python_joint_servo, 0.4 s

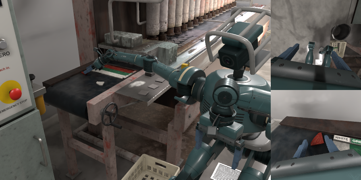R joints 85 106 -86 30 -53 42 -43, 150 -961 827, 55 -64 -54, -76 -65 1, 58. L joints 129 36 -100 102 -57 97 -115, 395 132 930, 0 0 -100, 0 -100 0, 110. Torso joints 153. Base. Camera 955 395 1433, -61 -66 -44, -73 68 -2
right.servo_j([1.479, 1.855, -1.509, 0.527, -0.931, 0.726, -0.749])
right.gripper.move(0.058)
left.servo_j([2.251, 0.627, -1.741, 1.779, -0.988, 1.692, -2.000])
left.gripper.move(0.110)
torso.move(0.153)
base.move(0.000, 0.000, 0.000)

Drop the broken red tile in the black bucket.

right.servo_j([1.530, 1.843, -1.588, 0.515, -0.899, 0.701, -0.771])
left.servo_j([2.251, 0.625, -1.741, 1.778, -0.987, 1.692, -2.000])
